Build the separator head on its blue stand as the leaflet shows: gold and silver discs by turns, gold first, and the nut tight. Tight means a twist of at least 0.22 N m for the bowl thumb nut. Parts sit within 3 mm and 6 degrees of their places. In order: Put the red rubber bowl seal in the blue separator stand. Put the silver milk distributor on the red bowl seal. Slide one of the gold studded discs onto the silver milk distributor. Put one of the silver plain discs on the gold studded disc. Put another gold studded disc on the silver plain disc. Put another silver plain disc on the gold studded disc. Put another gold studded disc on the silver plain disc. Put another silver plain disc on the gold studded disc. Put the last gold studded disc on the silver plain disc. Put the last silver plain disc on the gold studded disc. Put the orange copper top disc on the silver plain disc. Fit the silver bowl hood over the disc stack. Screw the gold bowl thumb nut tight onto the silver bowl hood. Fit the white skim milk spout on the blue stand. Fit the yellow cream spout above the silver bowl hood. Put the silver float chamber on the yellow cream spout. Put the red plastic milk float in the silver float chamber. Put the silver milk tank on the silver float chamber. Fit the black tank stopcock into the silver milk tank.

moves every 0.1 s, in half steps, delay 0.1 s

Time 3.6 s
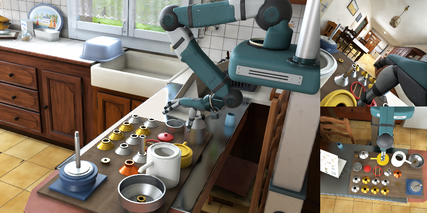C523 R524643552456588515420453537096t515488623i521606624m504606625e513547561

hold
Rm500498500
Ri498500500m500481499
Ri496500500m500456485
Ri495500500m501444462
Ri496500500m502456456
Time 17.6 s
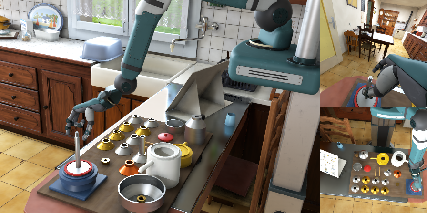C523 R437634504476586455412500547034t515513624i515581626m506543574e510509520

R561480550500508500500t500502500i500493500m500500499
R573504562501510497500t500499500i500497500m500500502
R581524566501510497500t500504500i500497500m500500501
R579532569502512499500t500500499i500501500
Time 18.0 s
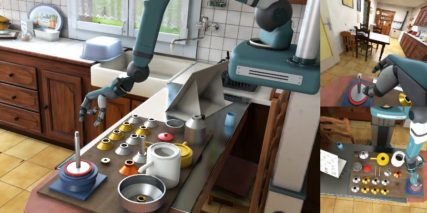C523 R448628513474586456414500551031t515515625i515578626m506544573e513500525

R579540569502512499500t500499500
R579542567503512497500t500498500
R579546567503514497500
R577546567501514497500
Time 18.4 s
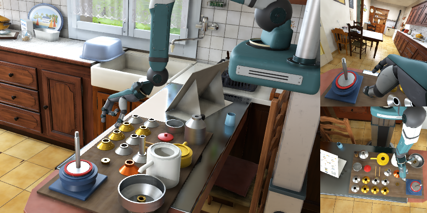C523 R464635526471587460419500559031t515515624i515578626m506544574e511503533

R576550565501516497500
R574552566501516497500
R571554563502516499500
R565552557502516499500
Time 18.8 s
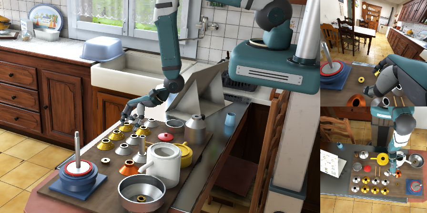C523 R480645539468588464426500567031t515515624i515579626m506544574e510513543

R552544544502514499500
R536532532500510500500
R518518517
hold
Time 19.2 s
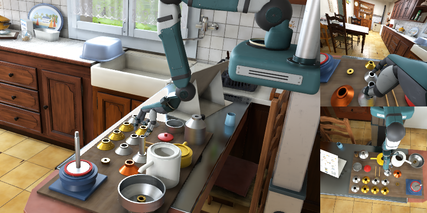C523 R490654549465588468433500574031t515515624i515579626m506544574e510524552

hold
hold
R501500502500500500500
hold
R501500502
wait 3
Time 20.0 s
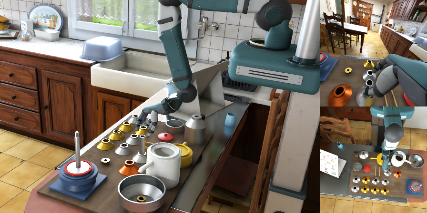C523 R491655550465588469433500574031t515515624i515579626m506544574e510525553

R500516500t500505500i500494500
R500532500
R500540500t500505500i500494500
R500536500t500505500i500494500
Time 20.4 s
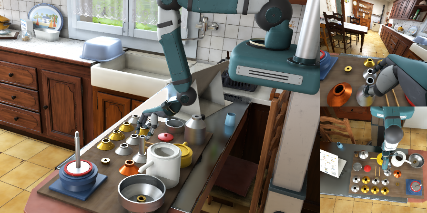C523 R491659549465588469433500574025t515518624i515574626m506544574e510528553

R501522502t500504500i500494500
R501508502t500504500i500494500
Rt500504500i500493500
Rt500505500i500493500
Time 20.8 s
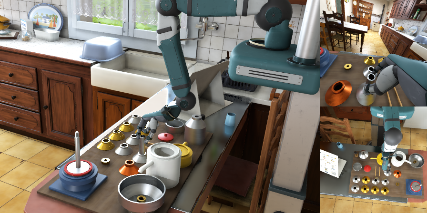C523 R491663550465588469433500574017t515523625i515567626m506544574e509533553

Rt500505500i500493500
Rt500505500i501493500
Rt500500499
Rt500505499i501494498
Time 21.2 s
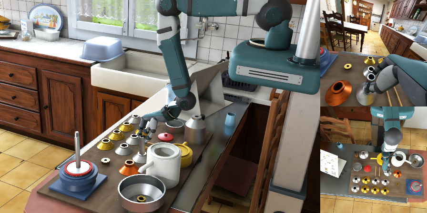C523 R491663550465588469433500574012t515526625i516561627m506544574e509533553

Rt500509498i501491497m500500497
Rt501513497i501489496
Rm500500497
Rt501514497i502489496m500500497
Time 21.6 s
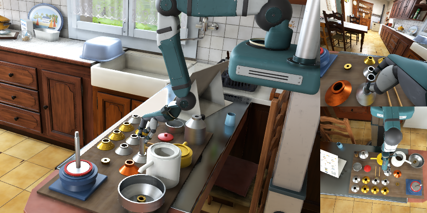C523 R491663550465588469433500574010t515526624i516560626m506544572e509533553

R500494500t501513497m500500497
R499484498t501512497m500500497
R494466494500498500500
R483444487500494500500m500500497
